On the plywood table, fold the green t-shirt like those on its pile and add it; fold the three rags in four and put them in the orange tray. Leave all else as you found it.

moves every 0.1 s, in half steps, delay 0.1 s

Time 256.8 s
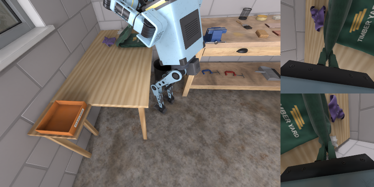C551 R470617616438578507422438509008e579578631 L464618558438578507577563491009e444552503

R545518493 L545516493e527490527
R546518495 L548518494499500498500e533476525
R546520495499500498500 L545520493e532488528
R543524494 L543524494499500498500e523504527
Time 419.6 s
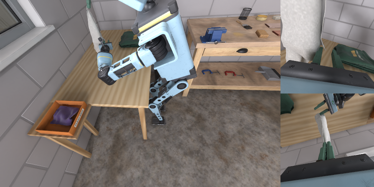C551 R398561510466594496489492401001e468546558 L410628516487504599599500513030e438622388

L502494510500500500497
L501492513
L500490511
L498488510
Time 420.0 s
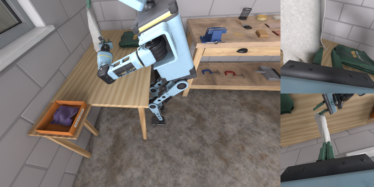C551 R398561510466594496489492401001e468546558 L411627518487504599599500513027e438621389

L495488509500500500489
L495494504
L495496502500500500492
L494498501500500500492
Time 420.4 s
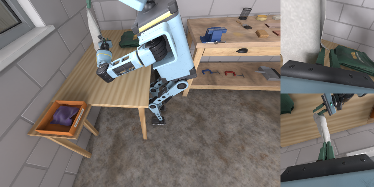C551 R398561510466594496489492401001e468546558 L410625519487504599599500513009e437619391

L494500501500500500495
L496500500
hold
hold
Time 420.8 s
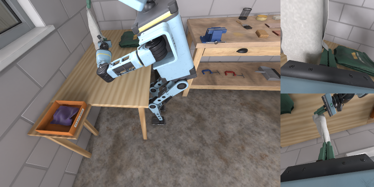C551 R398561510466594496489492401001e468546558 L408624519487504599599500513002e437619391

hold
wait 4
R504500505497504499500 L501500487498500501500
R507500510495510498500 L503498472496502500500
R510502513491518500500e514496516 L504494459495502498500
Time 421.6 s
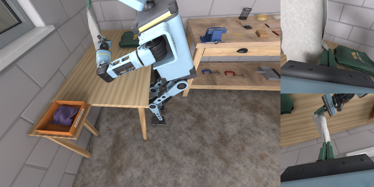C551 R398561510466594496488492401001e469546558 L409625518487504599599500513002e436618390

R512502512488522499500 L504494450493504499500
R515502513488524499500 L504492446493504499500
R514502511488524499500 L506492445493504499500
R515504509488522497500 L507492447491504500500
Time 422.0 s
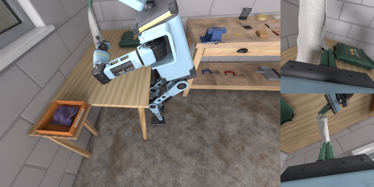C551 R401562513466594494473485405001e471546562 L409623508489509599599500511002e434611380

R515504504488524497500 L505490447491504500500
R515504500489524496500 L505490447488502499500
R516504497489524494500 L506490445487504499500
R519504494489524494500 L506488445487504499500
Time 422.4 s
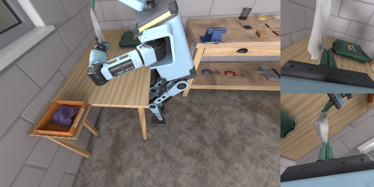C551 R404563514467594492456477413001e474547565 L411621497491516598600500509002e434601369

R518506492489524494500 L505490447484504498500
R520506491489524494500 L505488447484504498500
R519508489489522494500 L505486447485506500500
R520508487489522494500 L508486448487504499500
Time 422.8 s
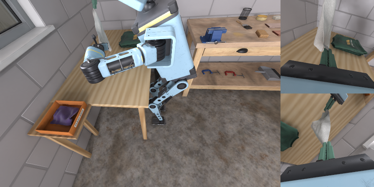C551 R408564513470595489440473425001e475547567 L412619485494527596600500507002e435588359

R522508486488524492500 L508484448484504498500
R523508488488524492500 L508484448484504498500
R523510488489524494500 L508484448485504500500
R523514488490524491500 L511484449485506500500
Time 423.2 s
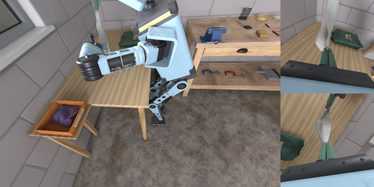C551 R413566510473595486427470439001e476548568 L413615473496537593600500504002e439577351

R522514486491522489500 L511480449482506499500
R524516485493522488500e506496504 L511480449480506500500e528440479
R527518486493522488500 L513478450480504500500e530442478
R527520488491524489500 L516476452480504500500
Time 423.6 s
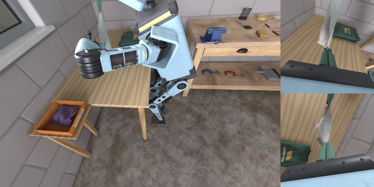C551 R418569507477596484416472454001e477548569 L416611462500548587600500500002e444567345

R527524486491524489500 L516478452480506500500
R528526485491522489500 L518474451478506501500
R530528484491522489500 L518476453478506501500
R530528484493522488500 L520476456480506500500
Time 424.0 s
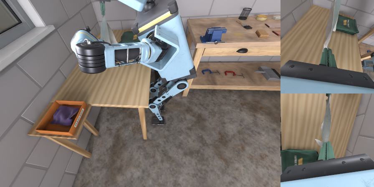C551 R424574504482597481407477472001e478550572 L419606451502561579600500497002e451558340

R532530484493522488500 L523476459480504500500
R536534482494522485500 L526476460477504502500e523478488
R537538484495522485500 L530478463475506502500e517486490
R538542483495522485500 L532478464474506501500e514490492
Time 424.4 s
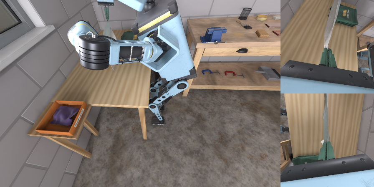C551 R431581500487597478402485489001e479552574 L425601442504573569600500493002e457552337

R540546482495522485500 L536478467474504501500e513488494
R537540484496518486500 L534480472477504502500e509492496
R531536486497516488500 L530484478479504503500e504496498
R524528490498512490500 L523490483485504500500e502498499
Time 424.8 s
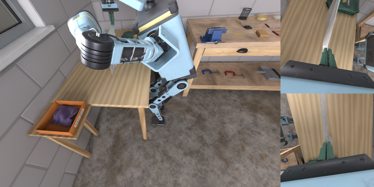C551 R439590497494597477400495505001e480554575 L432596435505584554600500490002e460550335

R516520493498508495500 L515492489489502500500
R507512497 L508496494e500502500
hold
hold
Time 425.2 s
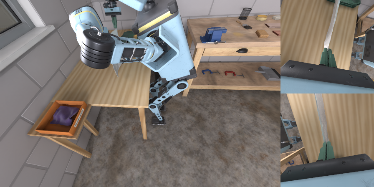C551 R443595495497597475401500511001e480555576 L435594432505588546599500489002e460549335

R500498500
hold
hold
hold
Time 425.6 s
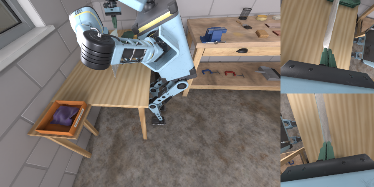C551 R443594495497597475401500511001e480555576 L436595432505588547599500489002e460550335

hold
hold
hold
hold
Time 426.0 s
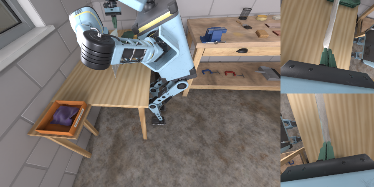C551 R443594495497597475401500511001e480555576 L435595432505588547599500489002e460550335

hold
hold
hold
hold
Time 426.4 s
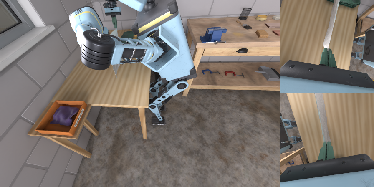C551 R443594495497597475401500511001e480555576 L436595432505588547599500489002e460550335

hold
hold
hold
hold
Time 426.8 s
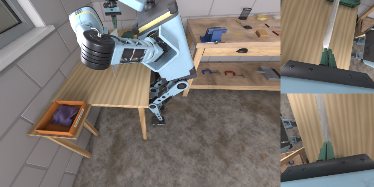C551 R443594495497597475401500511001e480555576 L436595432505588547599500489002e460550335

hold
hold
hold
hold
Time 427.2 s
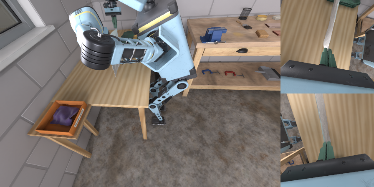C551 R443594495497597475401500511001e480555576 L436595432505588547599500489002e460550335

R507510501 L506514499e496512495
R512522501 L512530497e491532489
R508536503 L508548494e491536489
R497546503 L498560495e492528492
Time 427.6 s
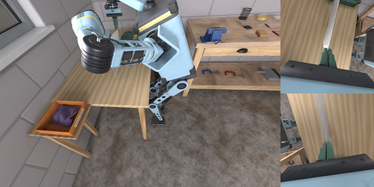C551 R445598495497597475401500511001e481556577 L437599432505588547599500489002e459553334

R478546505 L478556499e486520504
R459540507 L458546503e479518512
R445536509 L446538506e475516518
R440534509 L441534506e476512519
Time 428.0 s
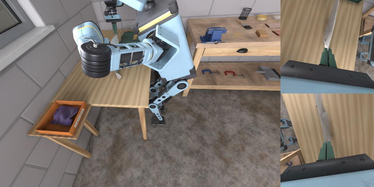C551 R439607496497597475401500511001e479560577 L431610432506588547599500489002e456558334

R440532507 L439530505
R438530508e477508482 L439530505
R438530508 L441530506
R438530508 L441530506
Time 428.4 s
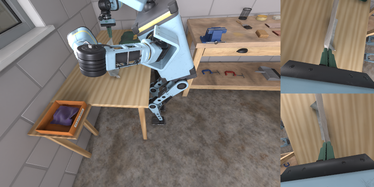C551 R426614498497597475401500511001e474564574 L418617434506588547599499489002e451561339

R438532508 L441530506
R439534510 L443534505
R440538509 L443534505499500503500
R442540508502502504500 L445536504500500504500e479514527
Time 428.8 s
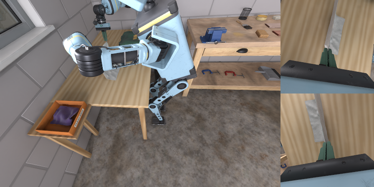C551 R413621499497597475401500511001e468568570 L406624435506588547599500488002e445565345

R444540507502502505500 L447538504501500506500
R444540507502500505500 L448540506501500506500
R445544509502500505500 L448540506501500506500
R447546508501500506500 L448542506501500506500
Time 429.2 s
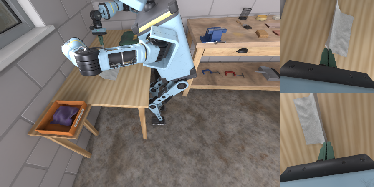C551 R401630500495597476401497511001e463572565 L395632436503588547599503488002e441570350

R447548508501500506500 L451544504501500506500
R449546507501500506500 L451544504501500506500
R449546507501500508500 L451544504501500506500
R449548507503502507500 L452544506501500506500
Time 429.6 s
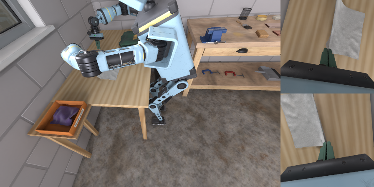C551 R390640501491597476401493511001e459578561 L385642437499588547599507488002e437576356

R450550507502502505500e482522469 L454546505501500508500
R451550508501500508500 L453546503501500508500
R453552508501500508500 L455548502501500508500
R455552507501500508500 L458548503501500508500
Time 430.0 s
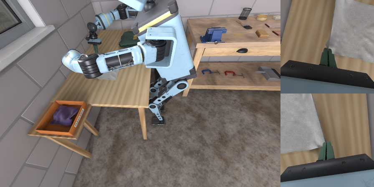C551 R380651503486596477401488511001e455584554 L375652439495588548599512488002e434584362

R459548507501500508500 L462544504501500506500
R466540506 L469536503501500506500
R474530505502502504500 L474526501
R482520504502502504500 L482518499500498504500
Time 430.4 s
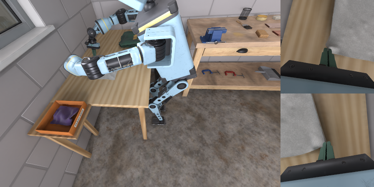C551 R372661503482596477402484511001e452591548 L368661440492587549598516488002e432591369

R491510504 L491508500
R496502502501500502500 L496502500
hold
hold
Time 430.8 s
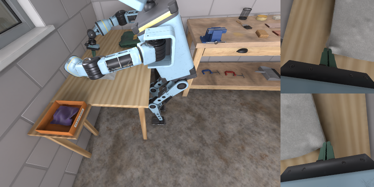C551 R371663503481596477402483511001e451593545 L366663440490587548598517489002e432593371

hold
R503484503 L504484498e499480494
R510468502501500502500 L510466498501502502500
R520452500502500504500 L518450496500500504500
R530446500502500505500 L528446494500500504500
